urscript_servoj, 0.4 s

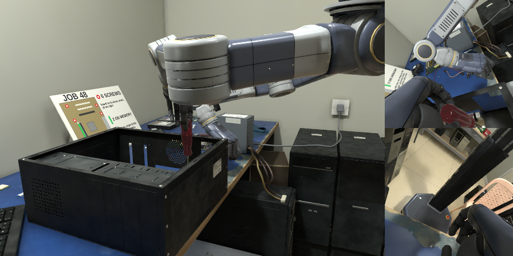R joints 2 69 -80 36 90 -109 -144, 483 -73 51, 0 0 -100, -100 2 0, 8, tips 18 31 106, 18 64 108, 6 44 74, -10 41 66, -21 39 60. L joints 48 84 -85 89 104 -60 -29, 515 121 215, -2 -5 -100, -43 90 -4, 24, tips 16 -28 124, 21 -68 125, 4 -66 124, -13 -62 121, -28 -64 109. Torso joints 664. Base. Camera 33 822 411, 53 -81 -24, -84 -55 -2
servoj([0.0395, 1.1984, -1.3876, 0.6238, 1.5764, -1.9011, -2.5083]) # right
rq_move(234) # right
set_thumb([0.018, 0.031, 0.106]) # right
set_index([0.018, 0.064, 0.108]) # right
set_middle([0.006, 0.044, 0.074]) # right
set_ring([-0.010, 0.041, 0.066]) # right
set_little([-0.021, 0.039, 0.060]) # right
servoj([0.8423, 1.4697, -1.4869, 1.5458, 1.8146, -1.0528, -0.5019]) # left
rq_move(192) # left
set_thumb([0.016, -0.028, 0.124]) # left
set_index([0.021, -0.068, 0.125]) # left
set_middle([0.004, -0.066, 0.124]) # left
set_ring([-0.013, -0.062, 0.121]) # left
set_little([-0.028, -0.064, 0.109]) # left
set_torso([0.664])
set_base([0.000, 0.000, 0.0000])

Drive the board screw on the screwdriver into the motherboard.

servoj([0.0405, 1.2001, -1.3871, 0.6260, 1.5772, -1.9032, -2.5066]) # right
rq_move(232) # right
set_thumb([0.018, 0.030, 0.107]) # right
set_index([0.018, 0.063, 0.108]) # right
set_little([-0.021, 0.039, 0.059]) # right
servoj([0.8763, 1.6608, -1.6542, 1.7957, 1.3901, -0.8333, 0.5115]) # left
rq_move(232) # left
set_thumb([0.020, -0.058, 0.112]) # left
set_index([0.020, -0.046, 0.117]) # left
set_middle([0.005, -0.058, 0.122]) # left
set_torso([0.663])
set_base([0.000, 0.000, 0.0003])
